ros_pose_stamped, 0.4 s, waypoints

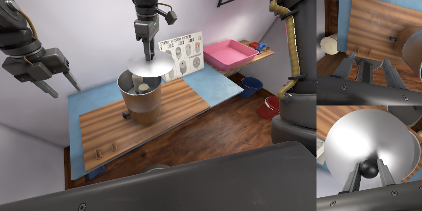R 548 -59 379, 0 0 -100, -88 47 -1, 35. L 429 246 349, -1 0 -100, 30 -95 0, 60. Base. Camera 122 -13 607, 58 -11 -81, -19 -98 0
right_pose: {position: {x: 0.5479, y: -0.0593, z: 0.3791}, orientation: {x: -0.516, y: 0.856, z: -0.003, w: 0.000}}
right_gripper: {position: 0.0348}
left_pose: {position: {x: 0.4288, y: 0.2464, z: 0.3494}, orientation: {x: 0.989, y: 0.151, z: -0.003, w: 0.001}}
left_gripper: {position: 0.0599}
base: {forward: 0.0000, left: 0.0000, turn_left: 0.000}

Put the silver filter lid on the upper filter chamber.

right_pose: {position: {x: 0.5172, y: -0.0018, z: 0.3518}, orientation: {x: -0.517, y: 0.856, z: -0.001, w: 0.000}}
right_gripper: {position: 0.0255}
left_pose: {position: {x: 0.4291, y: 0.2462, z: 0.3497}, orientation: {x: 0.989, y: 0.151, z: -0.003, w: 0.002}}
base: {forward: -0.0001, left: 0.0000, turn_left: 0.000}
